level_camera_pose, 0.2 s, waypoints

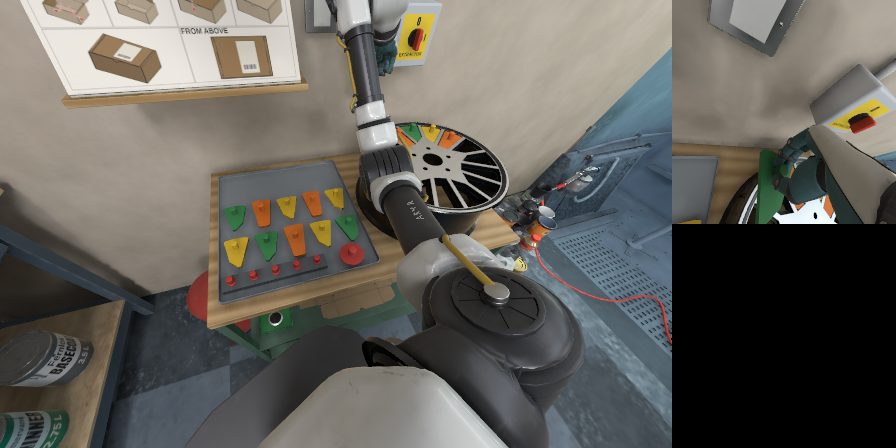R 101 255 661, -1 100 -1, 23 1 97, 9, tips 15 34 124, 24 58 125, 6 59 125, -10 40 62, -20 38 55. Base. Head -40 49. Camera 1371, 4 80 60, 100 -5 0
R525564415499600499523501597009t500500500i500500500m500500500r500500500l500500500 B500500500 E500500

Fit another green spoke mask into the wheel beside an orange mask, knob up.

R538563418500600500547500588000t501511497i499495498m500494498
